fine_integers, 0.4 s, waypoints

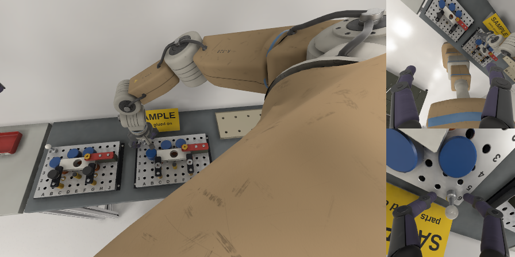R 427 -166 40, 15 -2 -99, 22 98 1, 48, tips 0 -34 146, 0 31 146. L 402 77 527, 0 0 -100, 0 -100 0, 126, tips 0 75 146, 0 -74 147. Base. Head -49 60. Camera 60 -51 723, 33 -37 -87, -75 -66 0
42655,-16610,3996,3328,29712,-114,4838,0,-3397,14572,0,3100,14632,40243,7710,52696,-31392,11,44,12610,0,7456,14602,0,-7404,14656,0,0,0,-8517,10486

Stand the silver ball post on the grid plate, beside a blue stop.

42589,-16570,4398,3328,29711,-113,4608,0,-3205,14607,0,3202,14623,40230,7706,52706,-31400,8,28,12610,0,7456,14602,0,-7404,14656,-3,1,0,-8515,10484
